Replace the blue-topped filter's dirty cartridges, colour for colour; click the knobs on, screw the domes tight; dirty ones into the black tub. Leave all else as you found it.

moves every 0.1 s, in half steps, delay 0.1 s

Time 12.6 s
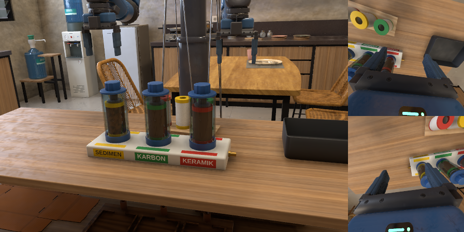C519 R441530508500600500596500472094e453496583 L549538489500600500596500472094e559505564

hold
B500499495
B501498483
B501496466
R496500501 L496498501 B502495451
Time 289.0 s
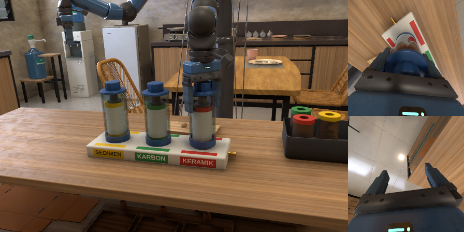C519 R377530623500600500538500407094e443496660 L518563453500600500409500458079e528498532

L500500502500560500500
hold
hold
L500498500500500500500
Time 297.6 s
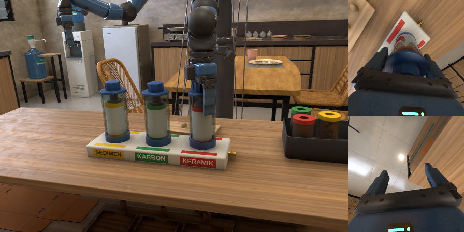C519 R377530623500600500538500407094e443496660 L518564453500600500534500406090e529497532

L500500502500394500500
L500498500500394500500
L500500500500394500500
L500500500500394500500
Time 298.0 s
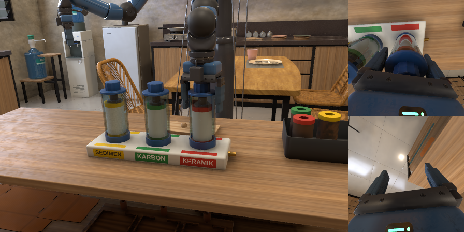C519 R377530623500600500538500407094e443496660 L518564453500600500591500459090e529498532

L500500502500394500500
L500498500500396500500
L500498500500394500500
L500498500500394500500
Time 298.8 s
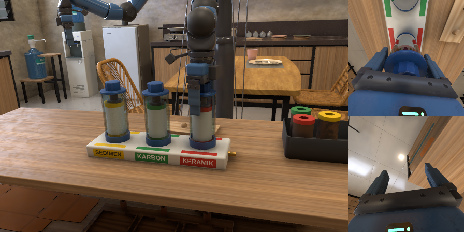C519 R377530623500600500538500407094e443496660 L518564453500600500538500593090e528497532

L500500500500478502500
L500498500500496500500
hold
L500500502500502500460
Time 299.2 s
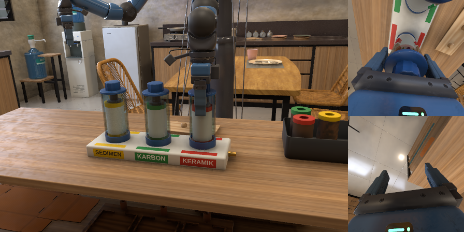C519 R377530623500600500538500407094e443496660 L518564453500600500520500598090e529497532

L500500502500500500460
L500500500500500500460
hold
hold
hold
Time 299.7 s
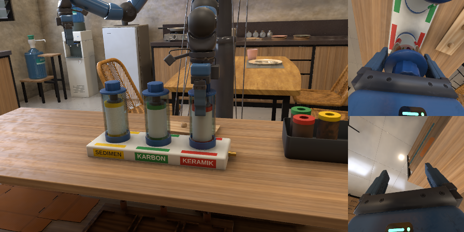C519 R377530623500600500538500407094e443496660 L518564453500600500521500598090e529497532

L500498502500500500460
L500498502500500500490
L500498502500508500490
L500498502500544500490
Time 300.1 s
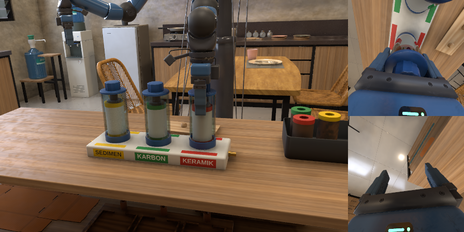C519 R377530623500600500538500407094e443496660 L518564453500600500521500598079e529497532

L500498502500584500500
L500500502500602500500
L500500502500606500500
L500500502500606500500
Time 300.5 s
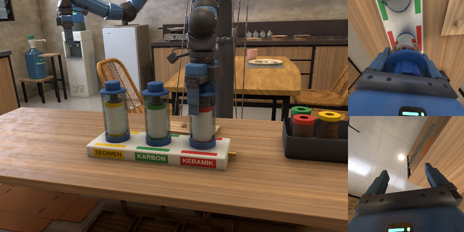C519 R377530623500600500538500407094e443496660 L518564453500600500567500574079e529497532

L500500502500606500500
L500500502500606500500
L500500502500606500500
L500500502500606500500
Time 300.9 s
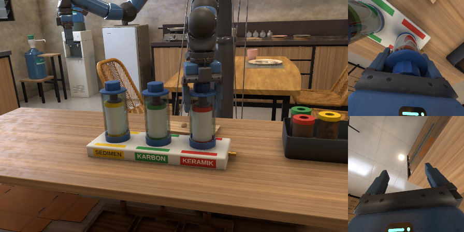C519 R377530623500600500538500407094e443496660 L518564453500600500600500503079e529497532

L500500502500606500500
L500500502500606500500
L500500502500606500500
L500500502500606500500
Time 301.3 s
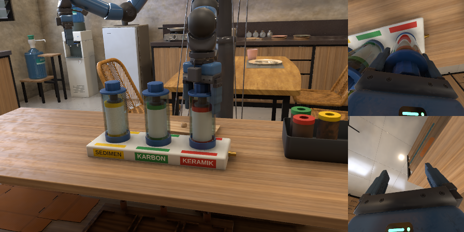C519 R377530623500600500538500407094e443496660 L518564453500600500571500430079e529497532

L500500502500606500500
L500500502500606500500
L500498502500606500500
L500498502500606500500
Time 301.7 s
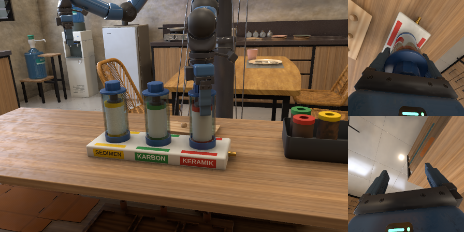C519 R377530623500600500538500407094e443496660 L518564453500600500498500400079e529497532

L500498502500606500500
L500498502500606500500
L500498502500606500500
L500498502500606500500
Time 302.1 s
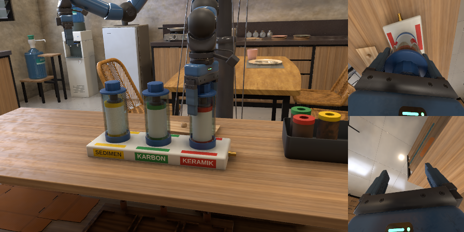C519 R377530623500600500538500407094e443496660 L518564453500600500427500432079e529497532

L500498502500598500500
L500498502500562500500
hold
hold
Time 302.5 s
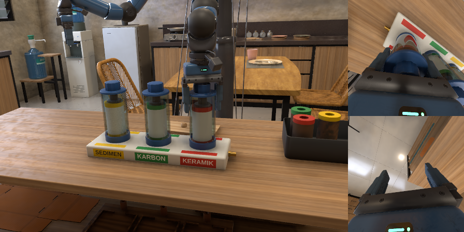C519 R377530623500600500538500407094e443496660 L518564453500600500400500492079e529497532

L500498502500500500500
hold
L500498502500500500511
hold
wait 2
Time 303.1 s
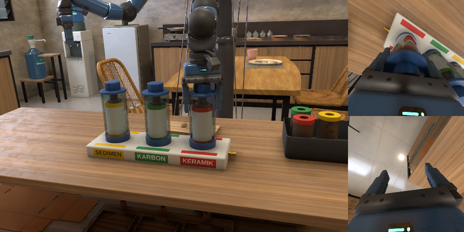C519 R377530623500600500538500407094e443496660 L518564453500600500400500494079e529497532

hold
hold
L500500498500492500500
L502500498500454500500
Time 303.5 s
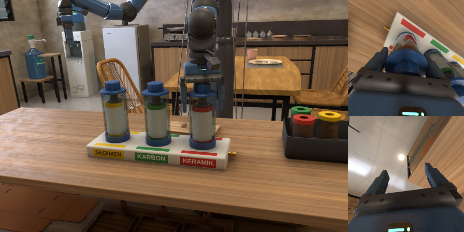C519 R377530623500600500538500407094e443496660 L518564453500600500400500493090e529497532

L502500500500414500500
L500498500500398500500
L500498502500394500500
L500498502500394500500
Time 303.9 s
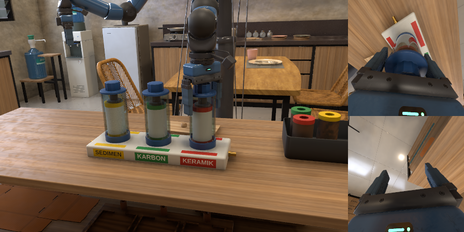C519 R377530623500600500538500407094e443496660 L518564453500600500423500436090e529497532

L500500500500394500500
L500500500500394500500
L500500500500394500500
L500500500500394500500
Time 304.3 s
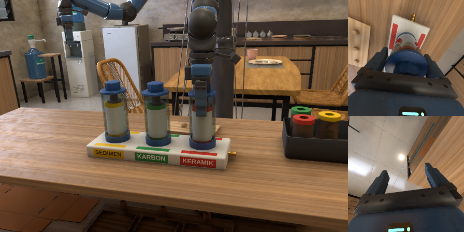C519 R377530623500600500538500407094e443496660 L518564453500600500494500400090e529497532

L500498500500396500500
L500498500500394500500
L500500500500394500500
L500500500500396500500
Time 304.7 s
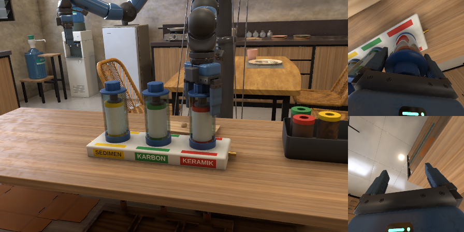C519 R377530623500600500538500407094e443496660 L518564453500600500568500427090e529497532

L500498502500394500500
L500498502500394500500
L500500500500394500500
L500500500500394500500
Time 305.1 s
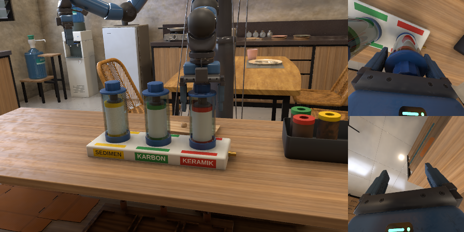C519 R377530623500600500538500407094e443496660 L518564453500600500600500498090e528497532

L500500500500394500500
L500500500500394500500
L502498500500396500500
L502498500498394500500
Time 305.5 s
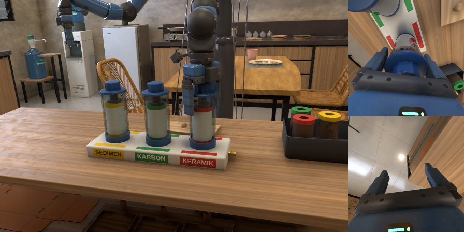C519 R377530623500600500538500407094e443496660 L518564453500600500571500571090e528497532

L500500500498402500500
L500500502500438500500
hold
hold
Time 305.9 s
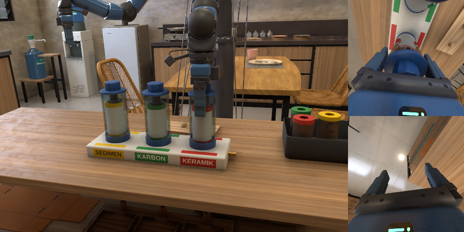C519 R377530623500600500538500407094e443496660 L518564453500600500521500598090e528497532

hold
L500500500500500500460
L500500500500500500460
L500500500500500500460
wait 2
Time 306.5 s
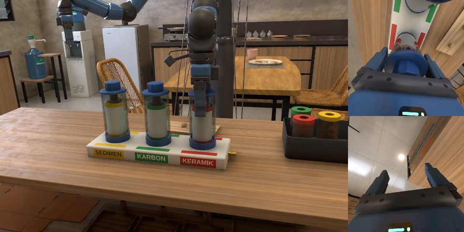C519 R377530623500600500538500407094e443496660 L518564453500600500521500598084e528497532

L500498502500500500460
L500498502500500500490
L500498502500500500490
L500498502500524500490
L500498502500568500500
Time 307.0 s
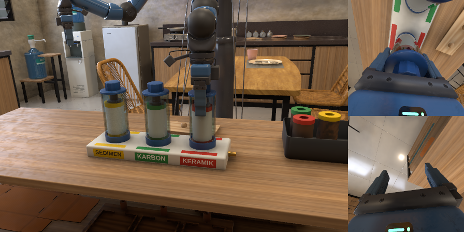C519 R377530623500600500538500407094e443496660 L518564453500600500521500598078e528497532

L500498502500596500500
L500498502500604500500
L500498502500606500500
L500498502500606500500
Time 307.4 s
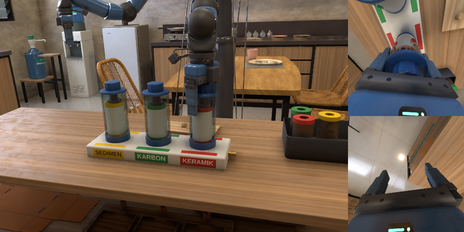C519 R377530623500600500538500407094e443496660 L518565453500600500575500566078e528497532

L500498502500606500500
L500498502500606500500
L500498502500606500500
L500498502500606500500
